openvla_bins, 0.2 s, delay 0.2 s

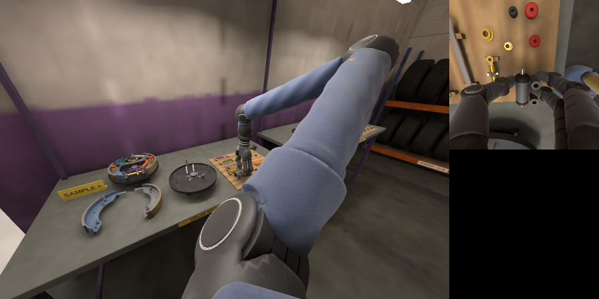R 107 130 899, 0 88 47, 40 43 -81, 31, tips 0 -26 176, 15 32 177, -15 22 177. Base. Head -76 27. Camera 576, 0 -89 -46

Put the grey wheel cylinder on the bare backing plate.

96 108 121 128 128 128 25 128 131 126 128 125 126 128 125 126 128 128 128 128 128
